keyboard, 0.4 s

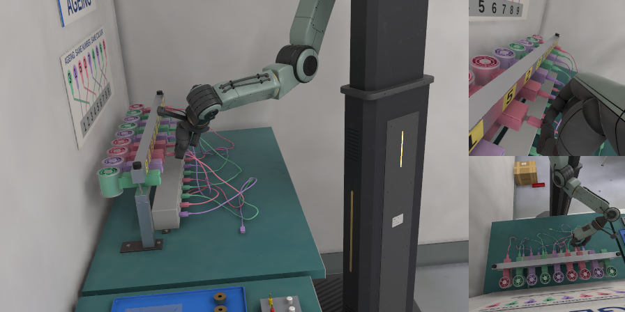R -200 543 1362, -34 94 9, -3 -11 99, 0, tips 22 47 129, 25 65 131, 8 53 78, -13 51 69. Base. Camera 713, -3 38 93, 100 7 0

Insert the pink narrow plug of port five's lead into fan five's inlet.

> a10 s2 i2 thumb 0 1 -1 middle 0 0 -1
